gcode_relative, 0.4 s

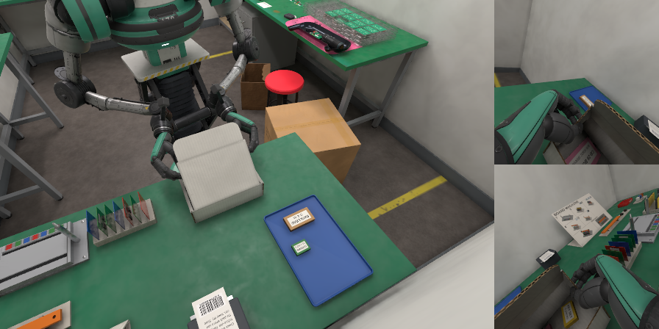R 419 -183 122, 86 27 -44, 31 -95 2, 2, tips 15 41 123, 22 59 125, 4 56 125, -12 51 121, -27 55 109. L 458 20 119, 71 -55 -44, -62 -79 -1, 1, tips 14 -40 123, 21 -58 125, 5 -56 124, -13 -52 121, -28 -55 109. Base. Camera 903 -268 692, -53 35 -77, 58 81 -3

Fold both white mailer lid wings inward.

T1 G91 G1 X-0.5 Y-0.4 Z-0.3 A0.0 B0.0 C0.0 S0.0
T1 M100 (thumb) 1.3 0.6 -0.5
T1 M100 (middle) 0.7 -0.7 -1.2
T2 G91 G1 X-0.5 Y-0.3 Z-0.6 A-0.3 B-0.2 C0.2 S0.0
T2 M100 (thumb) 1.4 5.6 2.1
T2 M100 (index) 0.8 -5.5 1.5
T2 M100 (middle) -0.1 -1.6 0.7
